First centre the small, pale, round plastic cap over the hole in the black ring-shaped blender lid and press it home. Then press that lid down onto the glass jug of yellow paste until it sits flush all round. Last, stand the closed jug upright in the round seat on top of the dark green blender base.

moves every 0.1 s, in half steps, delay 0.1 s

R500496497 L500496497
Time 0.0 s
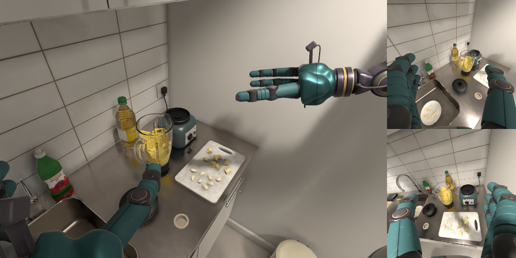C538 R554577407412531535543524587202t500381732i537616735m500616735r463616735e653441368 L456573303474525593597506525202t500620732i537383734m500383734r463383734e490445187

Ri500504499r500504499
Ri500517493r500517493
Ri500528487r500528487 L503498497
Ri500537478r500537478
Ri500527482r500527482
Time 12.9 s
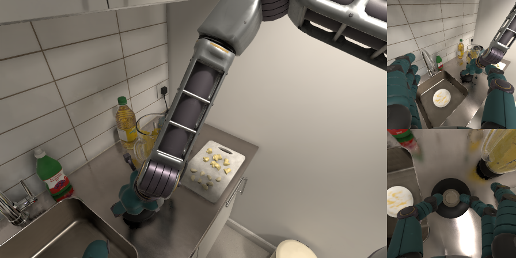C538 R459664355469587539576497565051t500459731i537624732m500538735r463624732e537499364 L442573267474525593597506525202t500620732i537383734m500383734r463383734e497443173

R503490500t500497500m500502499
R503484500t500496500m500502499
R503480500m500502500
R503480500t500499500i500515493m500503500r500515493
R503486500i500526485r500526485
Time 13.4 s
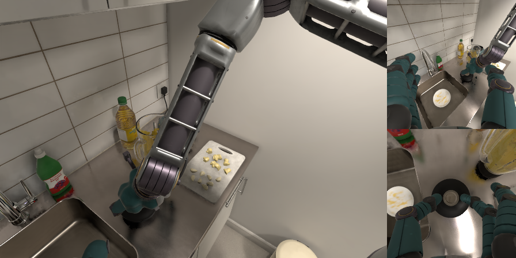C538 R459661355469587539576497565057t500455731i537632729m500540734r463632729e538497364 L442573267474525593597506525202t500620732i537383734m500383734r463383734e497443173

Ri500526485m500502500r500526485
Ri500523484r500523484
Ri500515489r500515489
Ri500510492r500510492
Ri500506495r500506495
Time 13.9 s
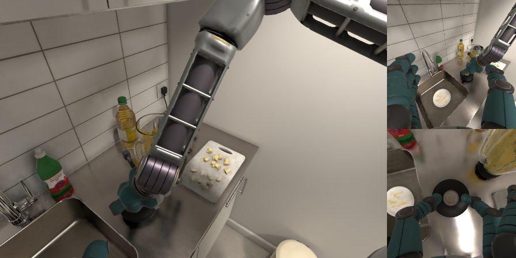C538 R459661355470587540576497565058t500455731i537661710m500541734r463661710e538496364 L442573267474525593597506525202t500620732i537383734m500383734r463383734e497443173

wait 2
R504498502t500504501i500501499m500496501r500501499
Rt500510501m500490501
R506500501t500511500m500489500
R506500501t500512500m500487500
Rt500513500m500488500
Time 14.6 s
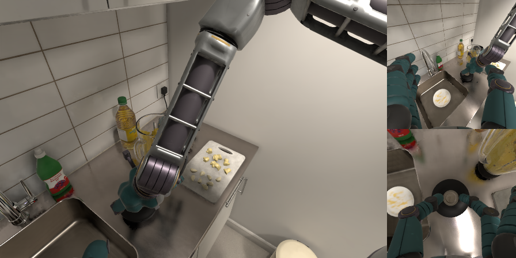C538 R459661355470587539576497565037t500466732i537664707m500530735r463664707e538497364 L442573267474525593597506525202t500620732i537383734m500383734r463383734e497443173

Rt500503499i500499501m500495498r500499501
Rt500512496i500493506m500482493r500493506
Rt500504500i500501500m500497500r500501500
Rt500507498i500498501m500491498r500498501
Rt500514495i500493505m500481493r500493505
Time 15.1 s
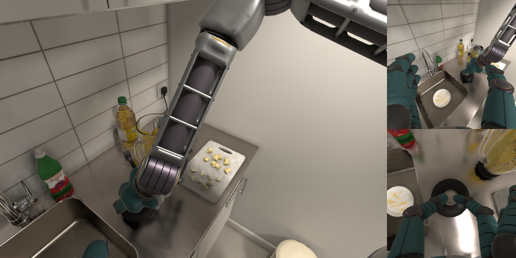C538 R459661356470587539576497565013t500477731i537662708m500517733r463662709e538497364 L442573267474525593597506525202t500620732i537383734m500383734r463383734e497443173

R503498500t500499501i500503498m500504502r500503498
R503502500t500503500i500500501m500497500r500500501
R503506500t500494503i500506495m500513505r500506495
R503508500
R503508500
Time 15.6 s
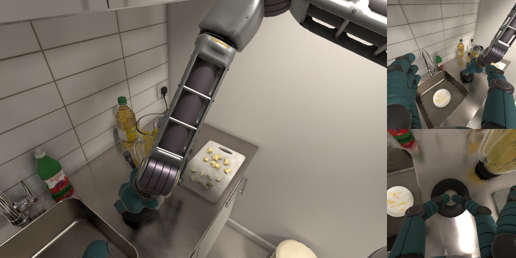C538 R459663356470587540576497565011t500479731i537661710m500518733r463661710e537498364 L442573267474525593597506525202t500620732i537383734m500383734r463383734e497443173

R503506500i500505495r500505495
R504504502
R506504501t500498501
Rt500497502r500506494
hold
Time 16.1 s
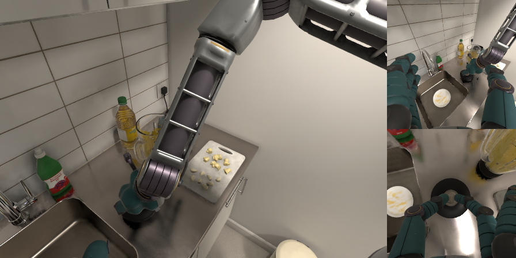C538 R459663355469586539576497565015t500478731i537660710m500521734r463660710e537499364 L442573267474525593597506525202t500620732i537383734m500383734r463383734e497443173

Rt500496502
Rr500506494
R504502502t500489502m500507501
R504498502t500481502m500512501
R503492500t500473501m500517500
R503488497t500468500m500518500
R504484499503500500500t500468498m500518500
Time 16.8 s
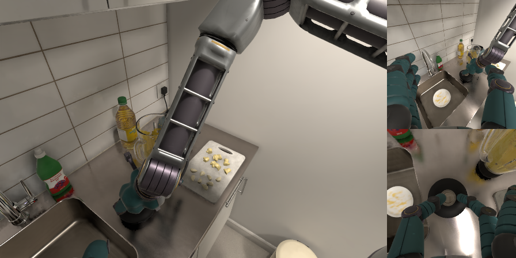C538 R459663355469587539576497565055t500454732i537660710m500537735r463660710e537498364 L442573267474525593597506525202t500620732i537383734m500383734r463383734e497443173

R503484500504502502500t500483499m500518500
R503486500504504502500t500491500m500518500
R502490499504504505500t500493501m500518500
R502494499504504505500t500488501m500518500
R502496499504504505500t500484500m500518500
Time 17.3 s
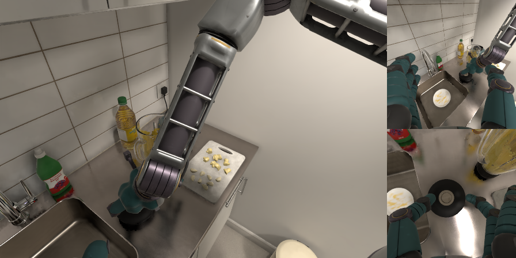C538 R459660355468585542577497564100t500434732i537660710m500562735r463660710e537497363 L442573267474525593597506525202t500620732i537383734m500383734r463383734e497443173

R502496499504504502500t500482500m500519500
R503498500504504502500t500481499m500519499
R503498500504502502500t500480500m500518500
R503498500504502505500t500481500m500518500
R503498500t500486500m500514500
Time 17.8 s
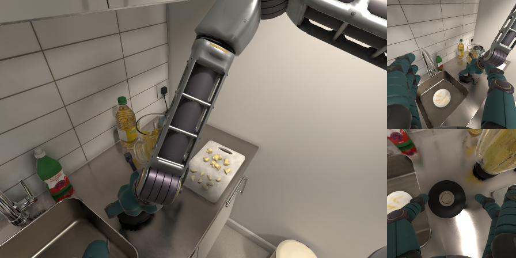C538 R459660355468583546579496562155t500408732i537660710m500591735r463660710e535498361 L442573267474525593597506525202t500620732i537383734m500383734r463383734e497443173

R503498500503504503500t500489499
R503498500
R503498500503502500500t500496500
R503498500t500499500
R503498500501500502500
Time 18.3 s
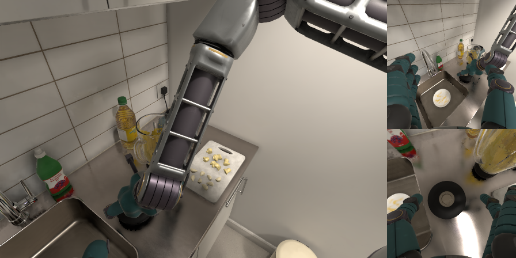C538 R459661355468581548580496560179t500395732i537660710m500601735r463660710e533500360 L442573267474525593597506525202t500620732i537383734m500383734r463383734e497443173

hold
R503498500501500502500
hold
hold
hold
